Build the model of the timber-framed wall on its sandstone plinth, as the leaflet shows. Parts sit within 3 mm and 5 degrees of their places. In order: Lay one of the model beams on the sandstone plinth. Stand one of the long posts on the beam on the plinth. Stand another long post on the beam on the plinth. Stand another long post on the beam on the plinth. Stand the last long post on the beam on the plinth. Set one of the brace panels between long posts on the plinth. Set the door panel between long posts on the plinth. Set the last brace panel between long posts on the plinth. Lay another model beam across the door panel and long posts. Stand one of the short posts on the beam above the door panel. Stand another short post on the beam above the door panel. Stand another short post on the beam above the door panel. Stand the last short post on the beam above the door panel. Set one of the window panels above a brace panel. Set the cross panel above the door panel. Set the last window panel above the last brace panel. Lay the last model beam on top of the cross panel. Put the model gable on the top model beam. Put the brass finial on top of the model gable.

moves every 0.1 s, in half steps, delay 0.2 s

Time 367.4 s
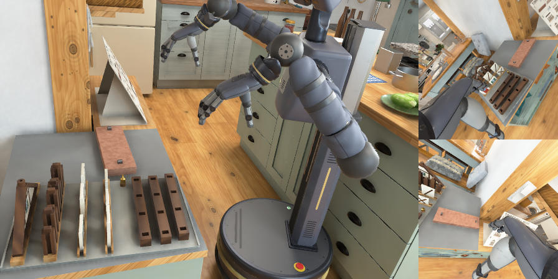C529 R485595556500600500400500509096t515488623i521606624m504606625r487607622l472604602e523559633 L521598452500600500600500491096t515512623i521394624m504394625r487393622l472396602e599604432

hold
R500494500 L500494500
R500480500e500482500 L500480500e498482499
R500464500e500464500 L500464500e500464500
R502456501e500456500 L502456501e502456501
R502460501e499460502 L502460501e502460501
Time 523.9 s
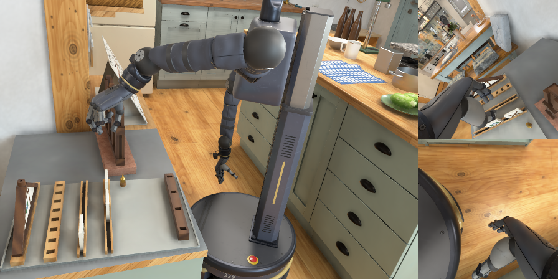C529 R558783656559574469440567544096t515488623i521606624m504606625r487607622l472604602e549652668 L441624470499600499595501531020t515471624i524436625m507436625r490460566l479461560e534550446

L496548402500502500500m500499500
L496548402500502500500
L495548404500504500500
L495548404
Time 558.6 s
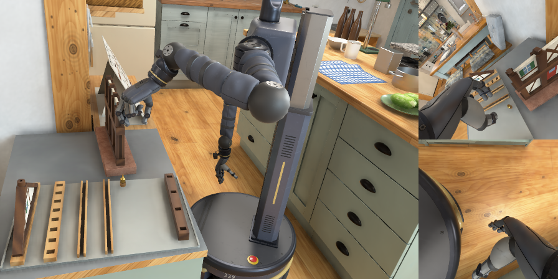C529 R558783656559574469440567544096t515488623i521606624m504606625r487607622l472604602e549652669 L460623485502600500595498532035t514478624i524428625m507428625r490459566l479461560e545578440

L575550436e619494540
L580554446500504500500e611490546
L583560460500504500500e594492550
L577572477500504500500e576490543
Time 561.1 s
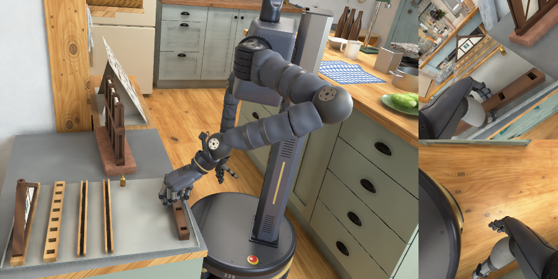C529 R558783656559574469440567544096t515488623i521606624m504606625r487607622l472604602e549652669 L494673463500600500597500524025t515473624i524433625m506433626r490459566l479461559e583580452

Lt503473491i498514496m499514495r500500497
L500496500r500500497l500500498
L499480502r500500497l500500498
L497460503t503473490r500500497l500500498
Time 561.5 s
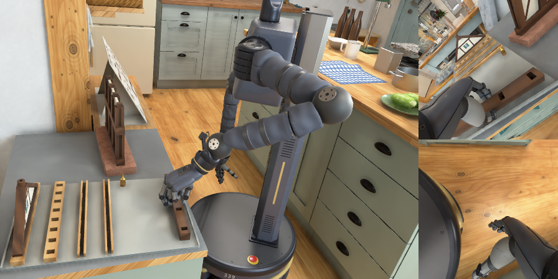C529 R558783656559574469440567544096t515488623i521606624m504606625r487607622l472604602e549652669 L494673463500600500597499524022t515472624i523435625m505435625r490459562l479460556e583580452

L492434510499498502500
L484414515r500499497l500499498
L463408514500498500500
L445412511
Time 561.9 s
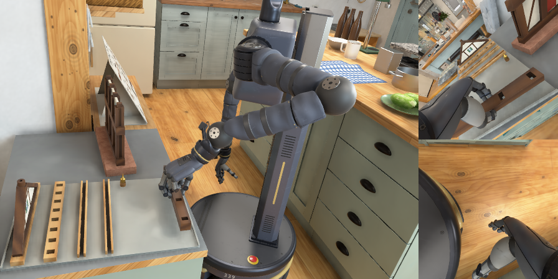C529 R558783656559574469440567544096t515488623i521606624m504606625r487607622l472604602e549652669 L492662464500600500597500525022t515472624i523435625m505435625r490460559l479460554e583574452

L431416515500498500500t502474490r499499499l500499499
L427418520500496500500
L429418529e443502476
L432420539499498502500
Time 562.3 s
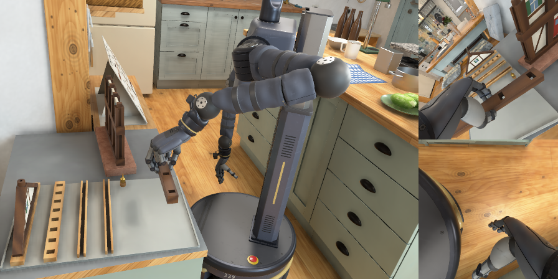C529 R558783656559574469440567544096t515488623i521606624m504606625r487607622l472604602e549652669 L480644467500600500596500527022t515472624i523435625m505435626r490458557l478459552e576563450

L439420550499498502500
L445422556500496500500
L452424565500496500500
L458426572
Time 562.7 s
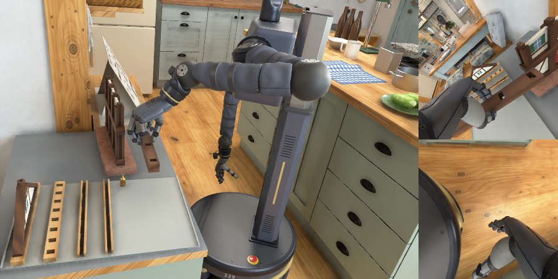C529 R558783656559574469440567544096t515488623i521606624m504606625r487607622l472604602e549652669 L465625477500600500596500529022t515472624i523435625m505435626r490458556l478458551e558565443

L464432580500498500500
L470440587500496500500
L473450595500496500500
L474460599500496500500
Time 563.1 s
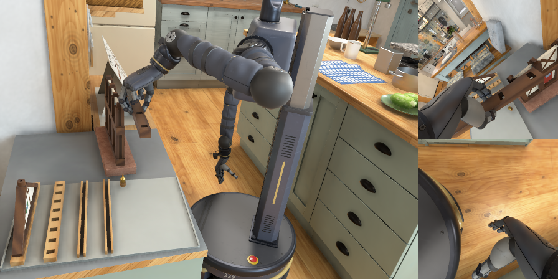C529 R558783656559574469440567544096t515488623i521606624m504606625r487607622l472604602e549652669 L458612492500600500595500531022t515472624i523435625m505435626r490458556l478458551e541570441

L460472596500496500500e329554554
L443482590500496500500e342540574
L431492587e368522579
L430500585500498500500e393498575
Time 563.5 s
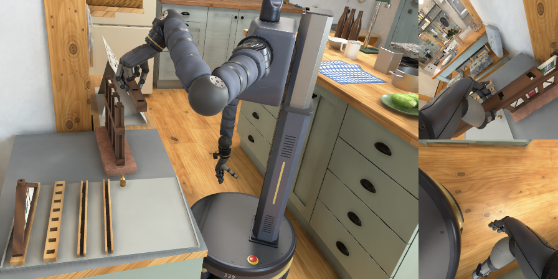C529 R558783656559574469440567544096t515488623i521606624m504606625r487607622l472604602e549652669 L451604512500600501594500534022t515472624i523435625m505435626r490458556l478458551e507581447

L435504578500498500500e420476566
L443506566499498502500e442468553
L462518544499498502500e468474533
L481530523e486492514
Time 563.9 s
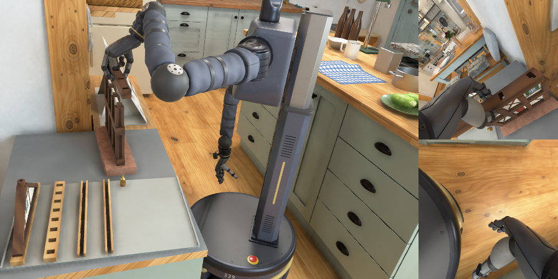C529 R558783656559574469440567544096t515488623i521606624m504606625r487607622l472604602e549652669 L436604529501600500593499536022t515472624i523435625m505435626r490458556l478458551e483582463

L493528506
L498518499
L500510500
hold
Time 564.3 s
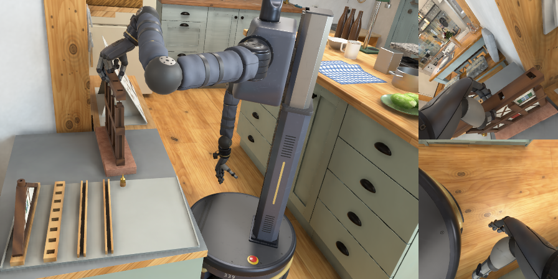C529 R558783656559574469440567544096t515488623i521606624m504606625r487607622l472604602e549652668 L432609534500600500593500537022t515472624i523435625m505435626r490458556l478458551e479579468

hold
hold
Lt501474491i498515495m500514494r500499499
hold
hold
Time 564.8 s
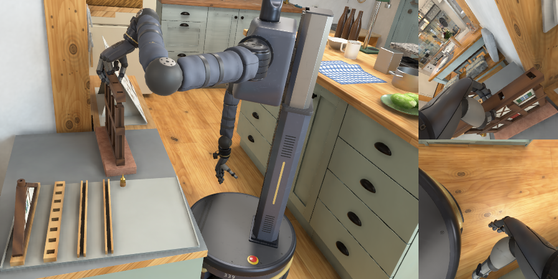C529 R558783656559574469440567544096t515488623i521606624m504606625r487607622l472604602e549652668 L432610534500600500593500536022t515472624i523435625m505435626r490458556l478458551e479580468

hold
L500502500499502502500
L501506498499504502500
L503510499
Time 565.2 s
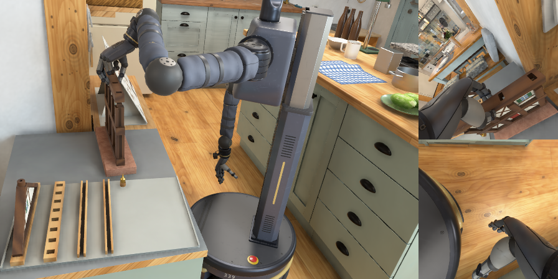C529 R558783656559574469440567544096t515488623i521606624m504606625r487607622l472604602e549652668 L432610534500600500593500536022t514472624i523435625m506435626r490457556l478458551e479580468

L502510501
L499510502
L499510502
L499514502500500500500
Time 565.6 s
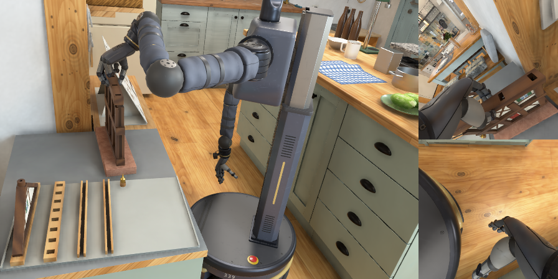C529 R558783656559574469440567544096t515488623i521606624m504606625r487607622l472604602e549652668 L432612534499600500594501535022t514472624i523435625m506435625r490457556l478458551e480580467

L498500499
hold
L497500501
hold
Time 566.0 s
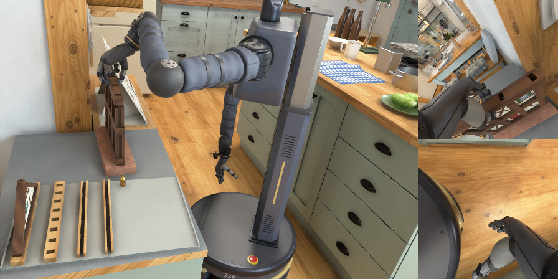C529 R558783656559574469440567544096t515488623i521606624m504606625r487607622l472604602e549652668 L432612534499600500594501535022t513472624i523436625m506435625r490457556l478458551e480581467

L502500501
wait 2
L500496500
L500490500t504473490m500513494
L499488502
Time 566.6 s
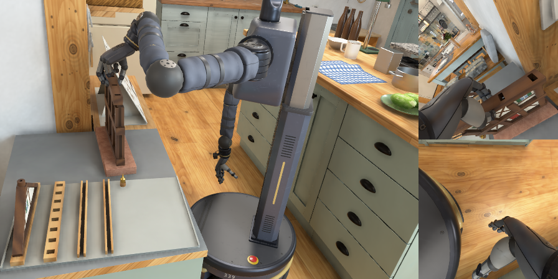C529 R558783656559574469440567544096t515488623i521606624m504606625r487607622l472604602e549652668 L432612534499600500594501535022t513472624i523436625m506435625r490457556l478458551e480581467

L501490503
L500494500
hold
hold
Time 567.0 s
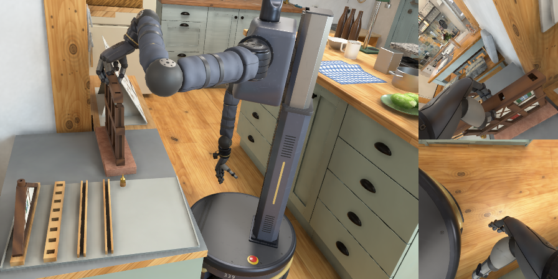C529 R558783656559574469440567544096t515488623i521606624m504606625r487607622l472604602e549652668 L432611534499600500594501535022t514472624i523436625m506435625r490457556l478458551e479580467

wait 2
L502500501
L502502501501496498500
L503504499501494498500
L503506499
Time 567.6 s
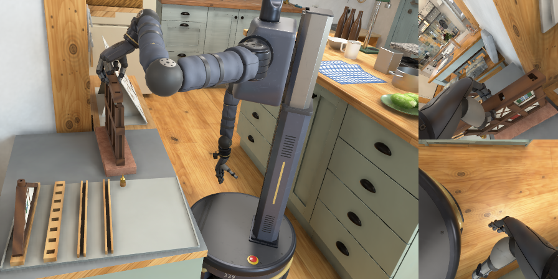C529 R558783656559574469440567544096t515488623i521606624m504606625r487607622l472604602e549652668 L432611534499600500593501536022t514472624i523436625m506435625r490457556l478458551e479580467

L500510500500498500500
L500510500
L500510500
L499510502
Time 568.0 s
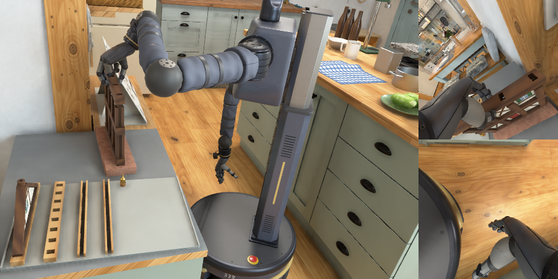C529 R558783656559574469440567544096t515488623i521606624m504606625r487607622l472604602e549652668 L432613534500600500593500538022t514472624i523436625m506435625r490457556l478458551e479581468

L499510502
L500510500
L500510500
hold
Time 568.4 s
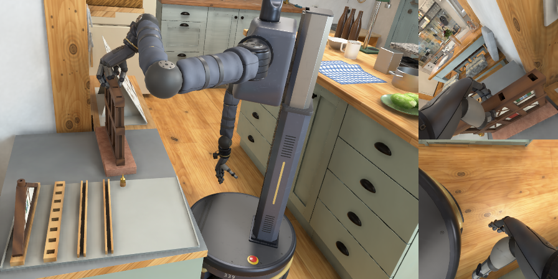C529 R558783656559574469440567544096t515488623i521606624m504606625r487607622l472604602e549652668 L432615534500600500593500538022t514472624i523436625m507435625r490457556l478458551e479582467

hold
Lt503481494i499510497m500509497
Lt501494499i500503499m500503499
L500500500t500501500i500499500m500499500
Lt500502500i500498500m500498500
Lt500503500i500497500m500497500
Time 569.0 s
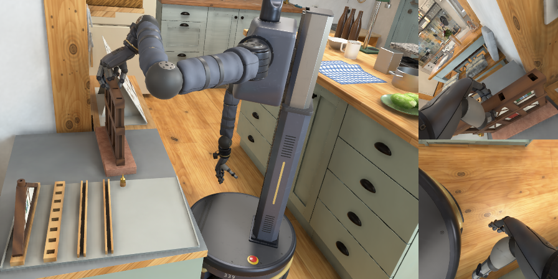C529 R558783656559574469440567544096t515488623i521606624m504606625r487607622l472604602e549652668 L432615534500600500593500538024t514474624i523435625m507435625r490457556l478458551e479582467

Lt500504500i500496500m500496500r500500501
Lt501504500i500496500m500496500r500503503l500502504
L500500500t501502500i500497500r500502506l500501503
L500498500r500501504l501502504
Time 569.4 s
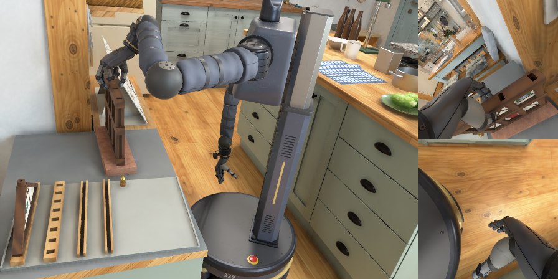C529 R558783656559574469440567544096t515488623i521606624m504606625r487607622l472604602e549652668 L432615534500600500593500538032t514478624i523431625m507430625r490458556l478459551e479582467

L500482500r500500503l501502503
L499464497r500500502l501501503
L495448485r500500502
L490442471t500499500r500500504l500499503
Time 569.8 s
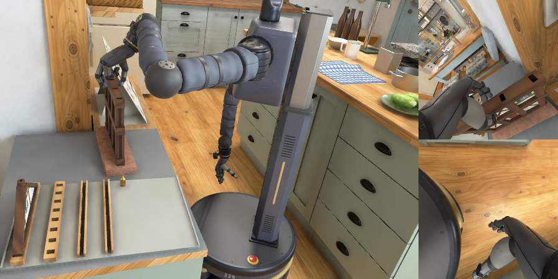C529 R558783656559574469440567544096t515488623i521606624m504606625r487607622l472604602e549652668 L432613534500600500593500538035t515479624i523429625m507429625r490460562l479461556e479582468

L482460446500502500500r500500502l500500502
L475486424r500500502
L470510410500502500500e558500447
L467522405500502500500
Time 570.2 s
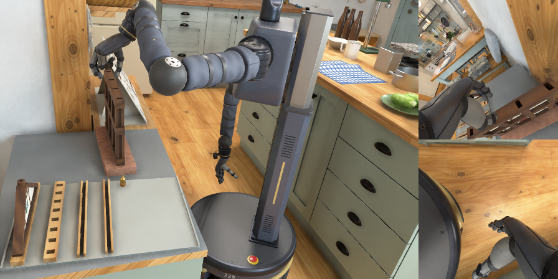C529 R558783656559574469440567544096t515488623i521606624m504606625r487607622l472604602e549652668 L429604526500600500593500537034t515478624i523429625m507429625r490460565l478461559e482578465

L467526405500504500500
L467528405
L467528405499502502500
L468528403499502502500
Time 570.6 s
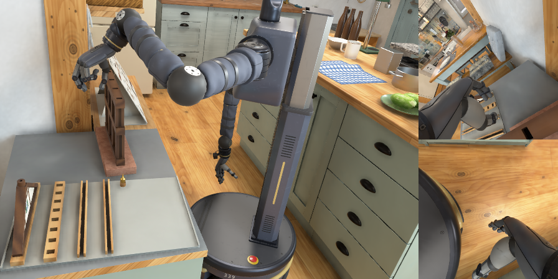C529 R558783656559574469440567544096t515488623i521606624m504606625r487607622l472604602e549652668 L421609503501600500594499535034t515478624i523429625m507429625r490460566l478461560e497580453

L470528403500504500500
L469528405
L467528405499502502500
L467528405499502502500
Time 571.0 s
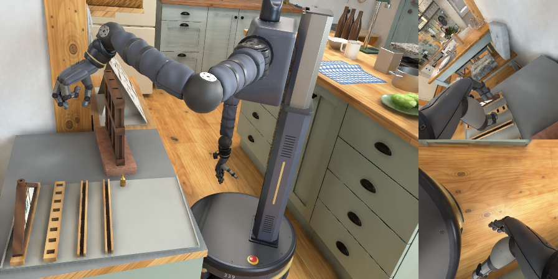C529 R558783656559574469440567544096t515488623i521606624m504606625r487607622l472604602e549652668 L415614485501600500595499533034t515478624i523429625m507429625r490460566l478461560e504580449

L467528405499504502500
L469528405
L467528405500502500500
L467528405500502500500
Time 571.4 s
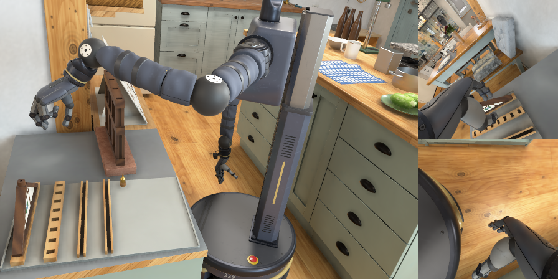C529 R558783656559574469440567544096t515488623i521606624m504606625r487607622l472604602e549652668 L408620464500600500595500530034t515478624i523429625m507429625r490460566l478461560e508581447

L467530406
L470532410499502502500e475504510
L475544429499504502500e477504511
L483552449
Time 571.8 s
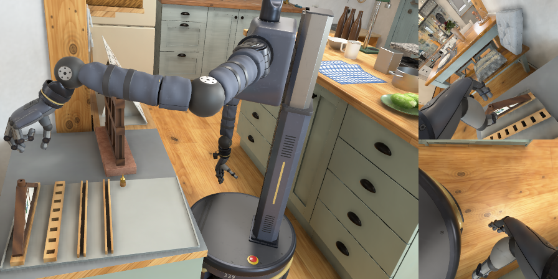C529 R558783656559574469440567544096t515488623i521606624m504606625r487607622l472604602e549652668 L401627444500600501596499529034t515478624i523429625m507429625r490460566l478461560e505582448

L490550475
L495540490
L498528499
L500518500
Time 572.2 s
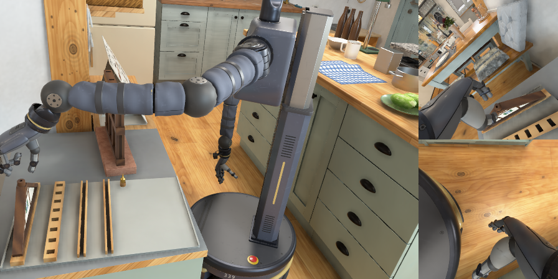C529 R558783656559574469440567544096t515488623i521606624m504606625r487607622l472604602e549652669 L398637434500600500596500528034t515478624i523429625m507429625r490460566l478461560e501584450

hold
hold
hold
L500500500
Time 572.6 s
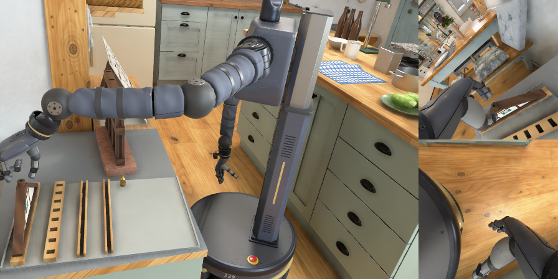C529 R558783656559574469440567544096t515488623i521606624m504606625r487607622l472604602e549652669 L398640434500600500596500528034t515478624i523429625m507429625r490460566l478461560e500585451

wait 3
L499512504
L498524506500502500500
L499534504
L500534500t500497500i500504500m500505500
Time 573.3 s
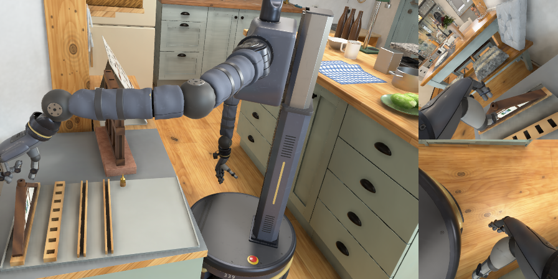C529 R558783656559574469440567544096t515488623i521606624m504606625r487607622l472604602e549652668 L397642435500600500596500528034t515478624i523429625m507429625r490460566l478461560e500585451

L500528500t500489500i500512500m500512500
L502520501t500489500
L500510500t500494500i500505500m499506500
Lt501496499i500502499m499503498
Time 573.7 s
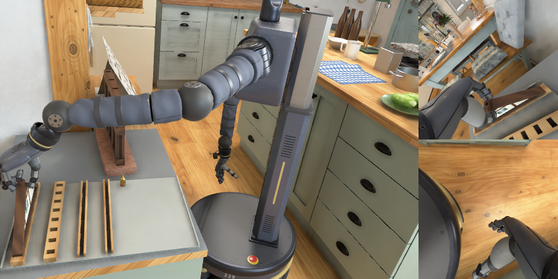C529 R558783656559574469440567544096t515488623i521606624m504606625r487607622l472604602e549652668 L397649435500600500596500527020t515472624i524436626m507436626r490460566l478461560e499587452

Lt502485495i499507497m499507496r500500498l501499498
Lt503475491i498512496m499512494r500500497
Lt503473490i498513496m499513494r500500497l501500497
L502500501t503473490i498514496m499514494r500500497l501500497
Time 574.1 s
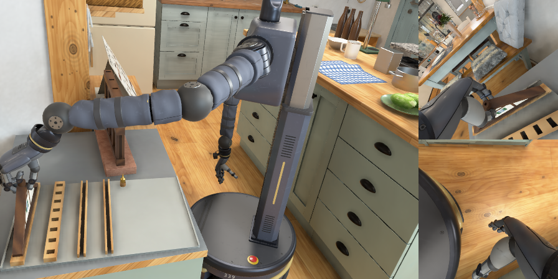C529 R558783656559574469440567544096t515488623i521606624m504606625r487607622l472604602e549652668 L397649435500600500596500527017t515470624i524438625m506438625r490460565l479461558e499588452

Li498514495r500500497
L500498500m500514494r500500497l500500498
L500482500t503473489r500500497l500500498
L500460504
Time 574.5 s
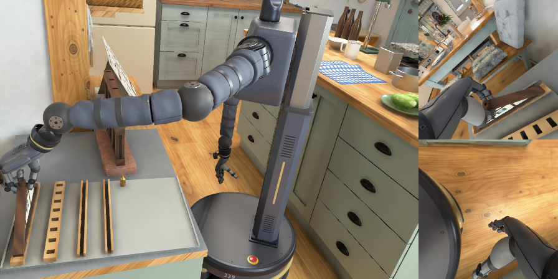C529 R558783656559574469440567544096t515488623i521606624m504606625r487607622l472604602e549652668 L397649435500600500596500527016t515470624i523439625m505439625r490460561l479460555e499588452

L505432515r500499497l500499498
L511412528
L517408547500498500500
L522418566r500499499l500499499
